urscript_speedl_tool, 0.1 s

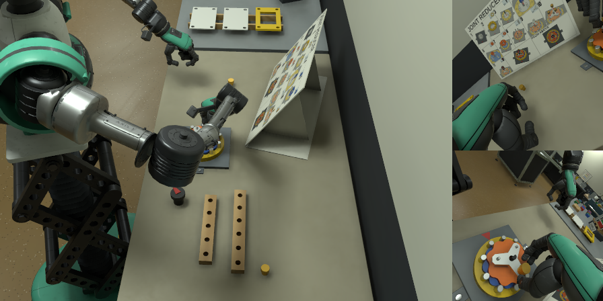R -42 969 1031, -1 100 2, -40 -2 92, 26, tips 15 26 124, 23 67 125, 6 67 125, -10 40 66, -21 39 59. L -144 952 1316, 1 100 0, -100 1 4, 11, tips 17 -28 106, 17 -66 108, 6 -44 74, -10 -40 66, -21 -39 59. Base. Camera 1051, 0 72 70, 100 0 0

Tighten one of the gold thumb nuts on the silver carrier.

speedl(in_tool([0.000, 0.000, 0.000, 0.02, 0.04, -1.91]), a=5) # right
rq_move(209) # right
set_thumb([0.000, 0.010, 0.000]) # right
set_index([0.000, -0.012, 0.000]) # right
set_middle([0.000, -0.013, 0.000]) # right
set_ring([0.000, 0.000, 0.000]) # right
set_little([0.000, 0.000, 0.000]) # right
speedl(in_tool([0.000, 0.000, 0.000, 0.00, 0.00, 0.00]), a=5) # left
rq_move(226) # left
set_thumb([0.000, 0.000, 0.000]) # left
set_index([0.000, 0.000, 0.000]) # left
set_middle([0.000, 0.000, 0.000]) # left
set_ring([0.000, 0.000, 0.000]) # left
set_little([0.000, 0.000, 0.000]) # left
set_base([0.000, 0.000, 0.00])
